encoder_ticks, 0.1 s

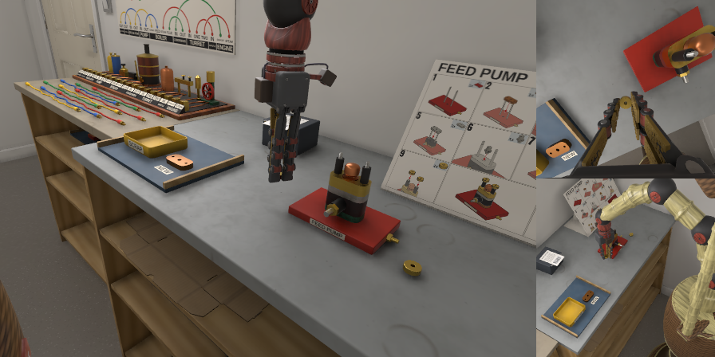R joints -15 23 32 84 -1 41 -158, 610 154 935, -1 -1 -100, -12 -99 1, 22. Torso joints 267. Camera 312 -327 1194, 45 77 -45, 88 -48 6
1877,2308,2410,3008,2040,2516,253,22,267

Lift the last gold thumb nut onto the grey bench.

1867,2332,2431,3008,2047,2468,259,12,267
